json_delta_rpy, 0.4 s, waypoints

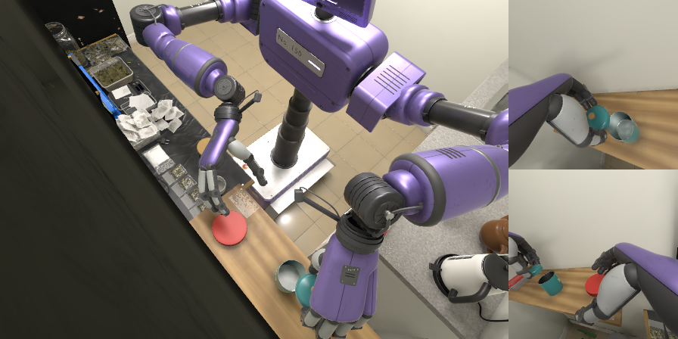R 683 291 458, 4 82 -56, 100 0 7, 137, tips 27 0 218, 37 163 220, 7 163 220, -22 164 213, -47 162 189. L 733 631 511, 0 0 -100, -79 -61 0, 81, tips 26 -28 218, 37 -136 219, 7 -136 219, -22 -129 213, -48 -133 191. Camera 911 526 1290, -34 -30 -89, -75 66 6

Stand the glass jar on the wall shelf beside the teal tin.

{"right": {"position": {"x": -32.4, "y": -129.9, "z": -63.3}, "rotation": {"roll": -0.5, "pitch": 1.6, "yaw": 0.1}, "grip": 0.81, "thumb": {"thumb_x": 0.0, "thumb_y": 0.1, "thumb_z": 0.0}, "index": {"index_x": 0.0, "index_y": 0.5, "index_z": -0.1}, "middle": {"middle_x": 0.0, "middle_y": 0.2, "middle_z": 0.0}, "ring": {"ring_x": 0.0, "ring_y": 0.2, "ring_z": 0.0}, "little": {"little_x": -0.8, "little_y": 3.7, "little_z": -1.5}}, "left": {"position": {"x": 1.0, "y": -57.8, "z": 0.3}, "rotation": {"roll": -0.4, "pitch": 0.0, "yaw": -0.2}, "grip": 0.40, "thumb": {"thumb_x": 1.3, "thumb_y": -27.2, "thumb_z": -4.2}, "index": {"index_x": -0.8, "index_y": 16.8, "index_z": -2.2}, "middle": {"middle_x": -0.2, "middle_y": 9.8, "middle_z": -1.8}, "ring": {"ring_x": 0.0, "ring_y": -0.4, "ring_z": 0.0}, "little": {"little_x": 0.1, "little_y": -0.3, "little_z": 0.0}}}
